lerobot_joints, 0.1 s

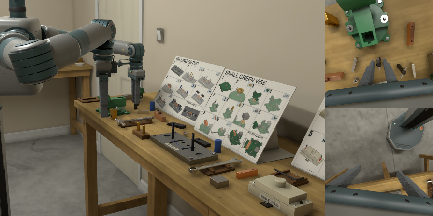R joints 94 77 -78 140 -78 99 -117, 375 -370 189, 0 0 -100, 0 100 0, 128. L joints 78 54 -84 112 -98 89 -108, 556 297 47, 0 0 -100, -25 97 0, 29. Torso joints 709. Base. Camera 343 -1667 535, 17 95 -26, 98 -17 2
{"right_j1.pos": 93.5, "right_j2.pos": 77.5, "right_j3.pos": -78.3, "right_j4.pos": 139.6, "right_j5.pos": -77.9, "right_j6.pos": 99.2, "right_j7.pos": -116.8, "right_grip.pos": 100, "left_j1.pos": 78.0, "left_j2.pos": 53.5, "left_j3.pos": -84.4, "left_j4.pos": 111.5, "left_j5.pos": -98.2, "left_j6.pos": 88.6, "left_j7.pos": -107.7, "left_grip.pos": 23, "t1.pos": 708.8, "forward.pos": 0.0, "left.pos": 0.0, "turn_left.pos": 0.0}

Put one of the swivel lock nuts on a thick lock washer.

{"right_j1.pos": 93.5, "right_j2.pos": 77.5, "right_j3.pos": -78.3, "right_j4.pos": 139.6, "right_j5.pos": -77.9, "right_j6.pos": 99.2, "right_j7.pos": -116.8, "right_grip.pos": 100, "left_j1.pos": 78.0, "left_j2.pos": 53.5, "left_j3.pos": -84.4, "left_j4.pos": 111.4, "left_j5.pos": -98.1, "left_j6.pos": 88.7, "left_j7.pos": -107.8, "left_grip.pos": 0, "t1.pos": 708.8, "forward.pos": 0.0, "left.pos": 0.1, "turn_left.pos": 0.0}
